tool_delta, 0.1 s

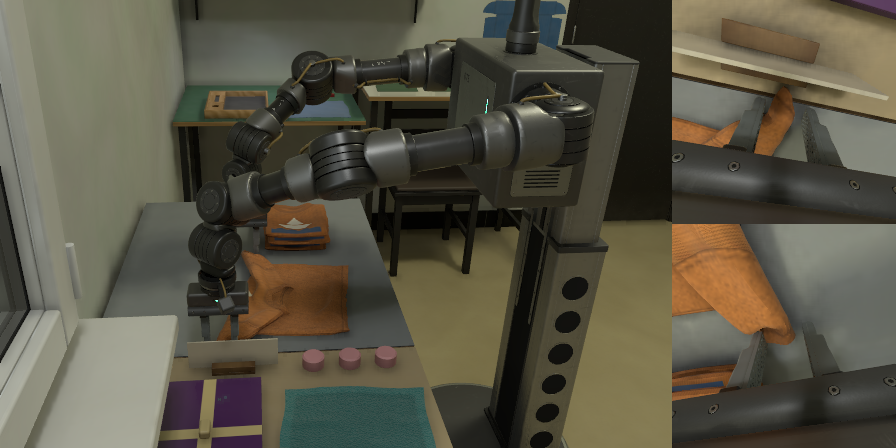R -204 745 1394, 1 100 1, -99 1 -11, 39. L -202 741 1011, 0 100 -1, -99 0 -11, 40. Base. Camera 770, 1 43 90, 100 -3 0

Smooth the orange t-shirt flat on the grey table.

R501500495500500500500 L500499497500500500500 B500500500
